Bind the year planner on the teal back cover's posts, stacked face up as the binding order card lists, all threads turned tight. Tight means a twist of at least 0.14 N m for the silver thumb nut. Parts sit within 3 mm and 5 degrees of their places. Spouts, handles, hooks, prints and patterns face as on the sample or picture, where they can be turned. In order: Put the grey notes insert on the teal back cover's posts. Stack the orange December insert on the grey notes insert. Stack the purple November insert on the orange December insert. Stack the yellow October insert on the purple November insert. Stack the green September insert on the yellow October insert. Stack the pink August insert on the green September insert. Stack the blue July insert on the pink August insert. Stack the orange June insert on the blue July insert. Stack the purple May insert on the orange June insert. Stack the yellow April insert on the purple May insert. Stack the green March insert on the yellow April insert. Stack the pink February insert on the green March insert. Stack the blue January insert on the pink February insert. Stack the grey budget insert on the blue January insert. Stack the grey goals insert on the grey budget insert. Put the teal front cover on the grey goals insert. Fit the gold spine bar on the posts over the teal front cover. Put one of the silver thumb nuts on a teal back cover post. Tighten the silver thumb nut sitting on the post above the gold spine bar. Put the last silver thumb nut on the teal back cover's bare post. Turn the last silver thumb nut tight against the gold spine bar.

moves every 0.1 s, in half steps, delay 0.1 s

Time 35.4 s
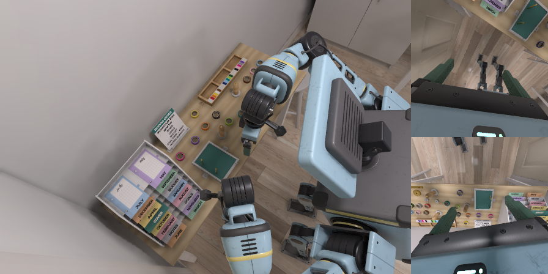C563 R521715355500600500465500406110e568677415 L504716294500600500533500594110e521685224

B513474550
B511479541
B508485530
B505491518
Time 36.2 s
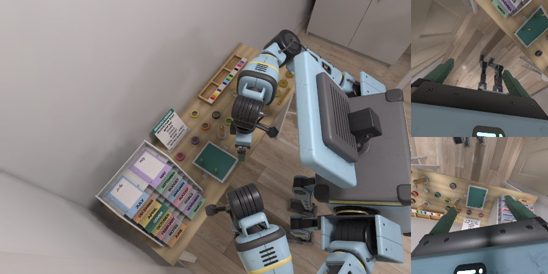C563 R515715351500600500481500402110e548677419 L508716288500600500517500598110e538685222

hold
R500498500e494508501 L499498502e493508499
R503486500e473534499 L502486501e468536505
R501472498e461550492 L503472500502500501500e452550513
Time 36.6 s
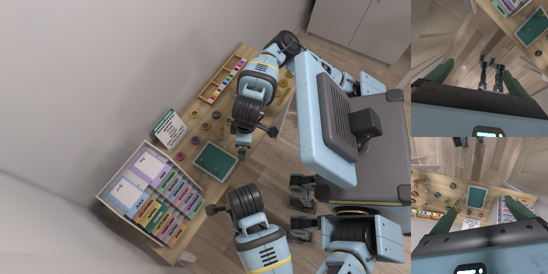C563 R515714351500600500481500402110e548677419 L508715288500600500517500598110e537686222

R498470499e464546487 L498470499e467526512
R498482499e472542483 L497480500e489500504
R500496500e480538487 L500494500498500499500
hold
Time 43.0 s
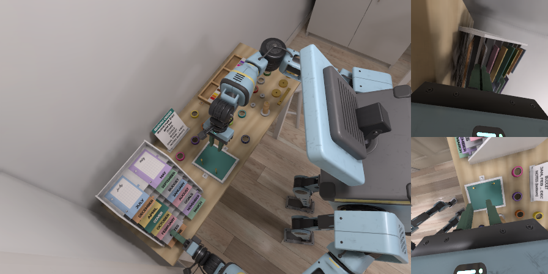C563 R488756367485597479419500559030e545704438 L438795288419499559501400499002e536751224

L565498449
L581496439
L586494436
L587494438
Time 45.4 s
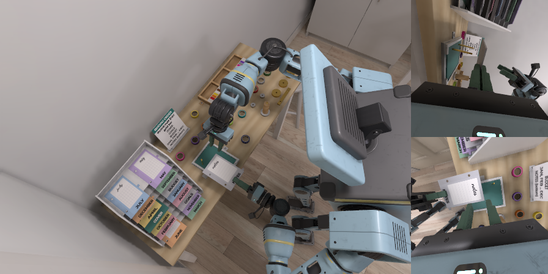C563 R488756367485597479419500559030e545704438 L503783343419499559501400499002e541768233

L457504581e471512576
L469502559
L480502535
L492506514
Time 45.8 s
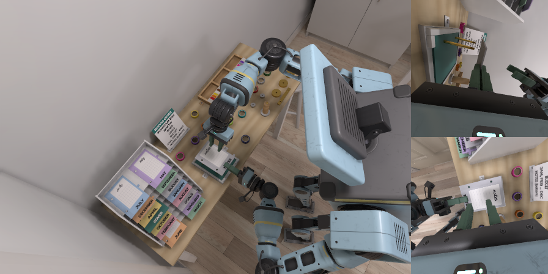C563 R488756367485597479419500559030e545704438 L495784359419499559500400499002e535771250

L498506503
L500506500
hold
hold
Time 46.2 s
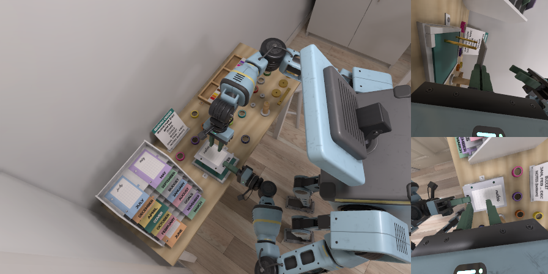C563 R488756367485597479419500559030e545704438 L494785360419499559500400499002e535772252

hold
L499508502500502500500
L499514504500506500500
L499514504
L500508503
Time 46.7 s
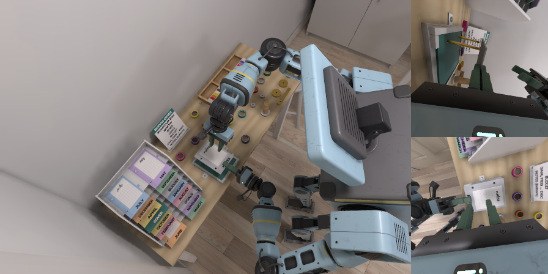C563 R488756367485597479419500559030e545704438 L494787360420500561500400499002e535772252

L500512503
L502522501
L500532500497500498500
L500538500495500493500
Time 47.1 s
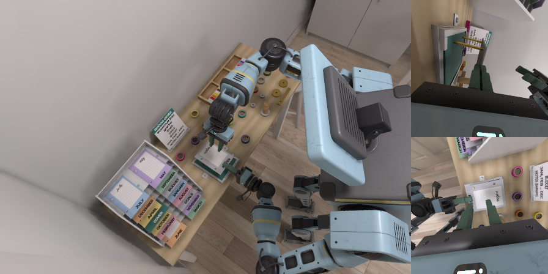C563 R488756367485597479419500559030e545704438 L494791361421500561500400500002e536773252

L500546500495500491500e501504506
L500544503495500491500
L499536502495500493500
L500524500497500495500
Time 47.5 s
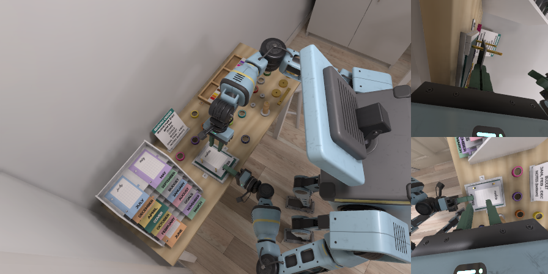C563 R488756367485597479419500559030e545704438 L494800361421507561494400504002e537775254

L500512500
hold
hold
hold
L500500500500500500510
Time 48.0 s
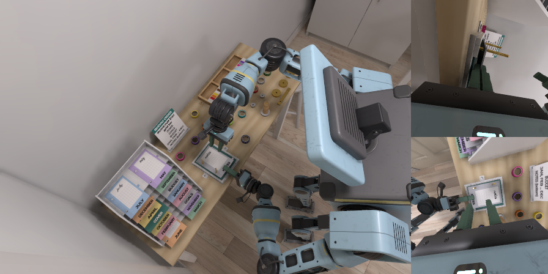C563 R488756367485597479419500559030e545704438 L494802361421509561493400505002e537775254

L500500500500500500507
hold
hold
L507502495
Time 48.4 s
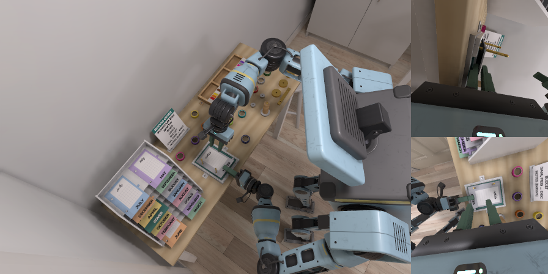C563 R488756367485597479419500559030e545704438 L494802361421509561493400505008e537775254

L517502488
L527500475
L537498460500500500500
L521488453e506486454
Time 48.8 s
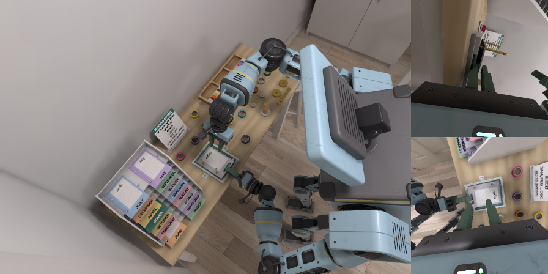C563 R488756367485597479419500559030e545704438 L497802358421509561493400505008e539776251

L487476452e493470454
L450466450
L430458447500500503500
L420454443502500504506
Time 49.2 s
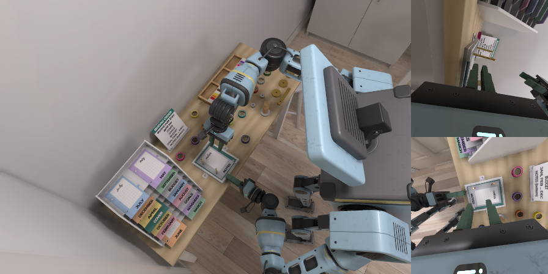C563 R488756367485597479419500559030e545704438 L496797348421509561493400505008e539770241

L419454441
L418454443502500501500e488446457
L418452443503498502500e490448461
L419454441502498504500
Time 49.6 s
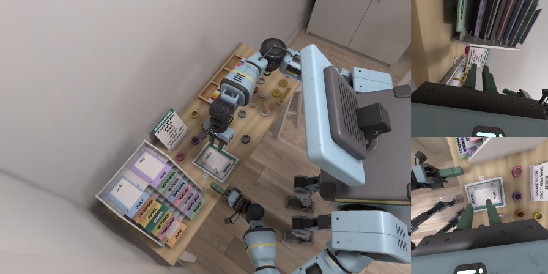C563 R488756367485597479419500559030e545704438 L478787335421507561494400504014e536759231

L419456441
L418452443502500504500
L418454443
L419454441502498504500
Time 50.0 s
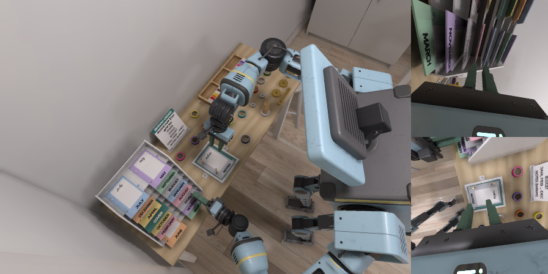C563 R488756367485597479419500559030e545704438 L460777323420504560497400502014e535751224

L419452441
L419456444502498501500
L416456444502498504500e492488501
L420462453502500504500e490498510
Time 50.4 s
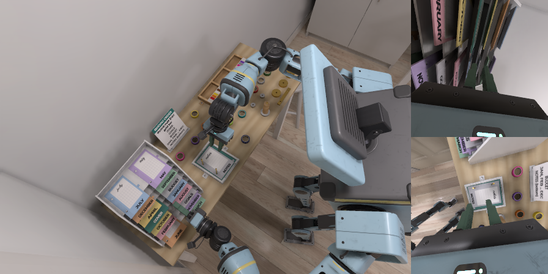C563 R488756367485597479419500559030e545704438 L443767310419502559498400501014e535746221

L433474465
L441482474
L450492479e484502520
L461496488e479482517
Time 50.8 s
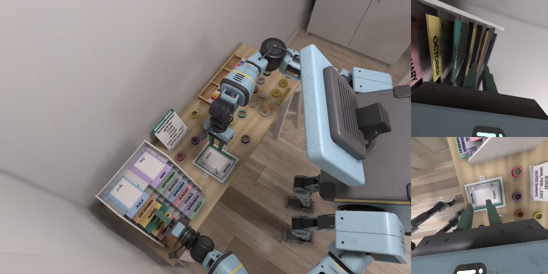C563 R488756367485597479419500559030e545704438 L428761302419500559500400500014e533747225

L477496494e484482510
hold
hold
L500500500
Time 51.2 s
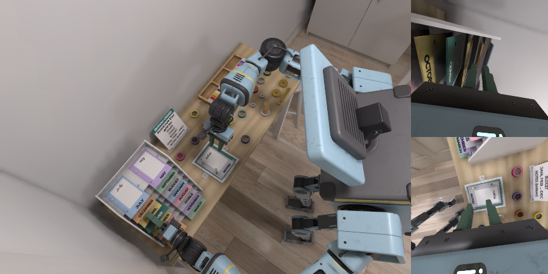C563 R488756367485597479419500559030e545704438 L422760299419500559500400500014e530745227

hold
hold
L492502507
L482506516
L474508520
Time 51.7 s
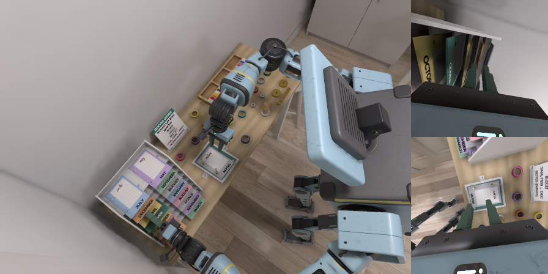C563 R488756367485597479419500559030e545704438 L421760300419500559500400500014e529744228

L471506523
L478500515
hold
hold
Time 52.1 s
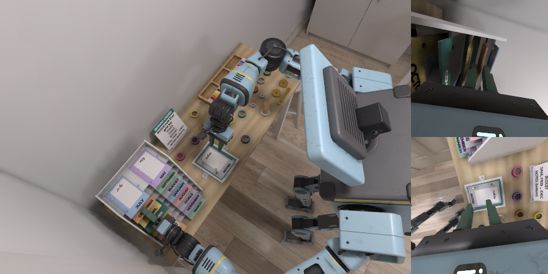C563 R488756367485597479419500559030e545704438 L416761304419500559500400500014e525743234

L500502500500500500495
hold
L500500500500500500497
hold
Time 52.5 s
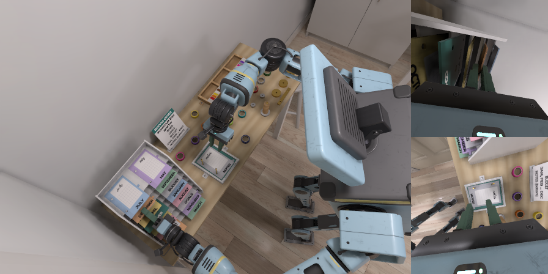C563 R488756367485597479419500559030e545704438 L416761304419500559500400500004e525743234

L500500500500500500497
hold
hold
L507502495
L517500488
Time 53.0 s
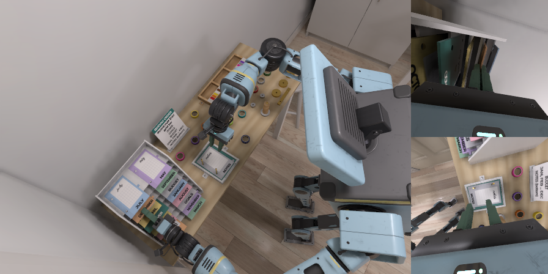C563 R488756367485597479419500559030e545704438 L416761304419500559500400500002e525743234

L535500472500500500504
L557498456
L576496442e563506423
L584494439e569490419
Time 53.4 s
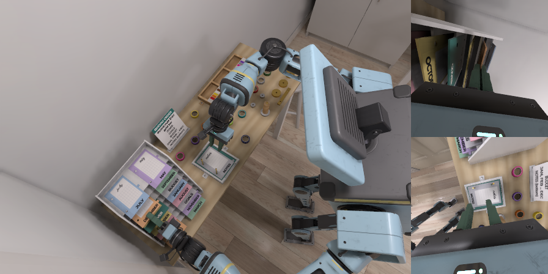C563 R488756367485597479419501559030e545704438 L423761299419500559500400500002e531746226

L587492438e569476422
L587494441e570468428
L582496463e559470445
L575496495e541476464
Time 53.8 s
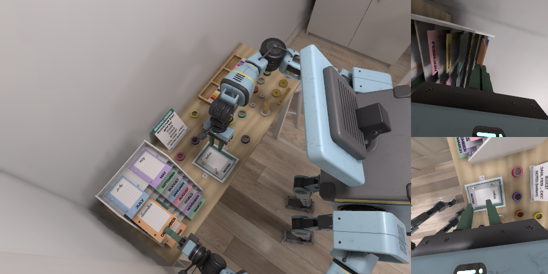C563 R488756367485597479419501559030e545704438 L442760285419500559500400500002e546742209

L571498533e521486483
L569504564501498498500e501496498
L567502580
L569504584
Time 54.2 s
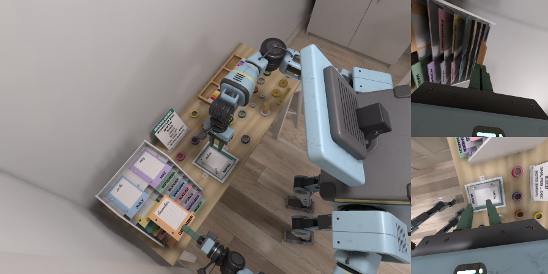C563 R488756367485597479419500559030e545704438 L457760291419500559500400499002e552738205

L569502584
L569504584
L566504585
L566506585e465536544
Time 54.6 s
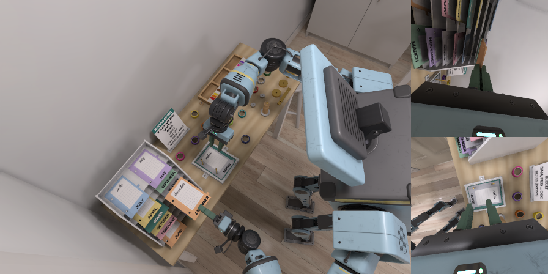C563 R488756367485597479419500559030e545704438 L472761309419500558500400499002e547743209

L562512587e462542554
L555520589
L548532591
L541542591
